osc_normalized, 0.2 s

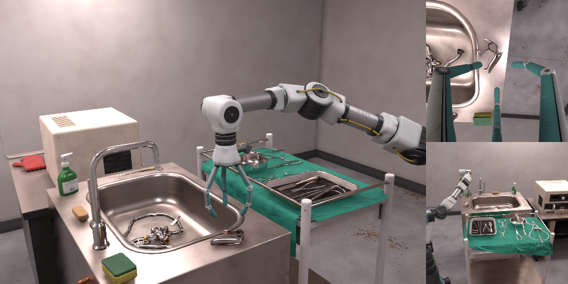R 584 -626 125, 0 1 -100, 76 65 0, 79, tips 0 -46 199, 40 23 199, -40 23 199. Base. Camera 1469 -43 638, -78 -56 -28, -57 82 -3

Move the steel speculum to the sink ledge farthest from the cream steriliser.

done
